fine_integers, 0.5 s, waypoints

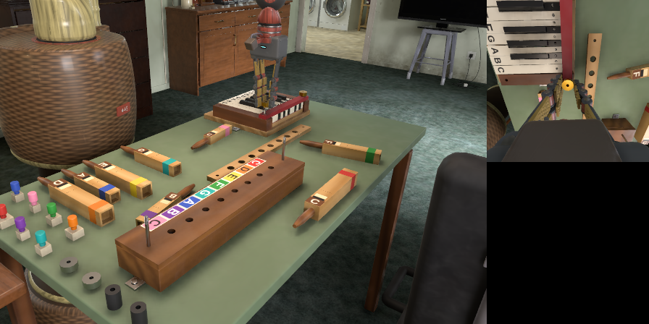R 587 140 104, 1 0 -100, 97 -24 1, 23. Base. Camera 925 -950 468, -31 84 -44, 93 36 3
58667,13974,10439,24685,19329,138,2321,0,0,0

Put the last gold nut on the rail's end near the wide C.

58553,13716,8639,24683,19321,119,1744,-13,-21,-2
